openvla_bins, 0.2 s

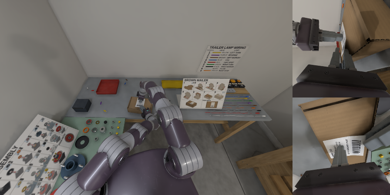R -55 36 999, -18 62 77, -17 75 -64, 0. L -43 91 944, -50 -51 70, -3 82 57, 15. Base. Camera 866, 0 -65 -76

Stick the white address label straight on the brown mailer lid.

128 127 127 128 128 128 0 139 143 112 128 128 128 43 128 128 128
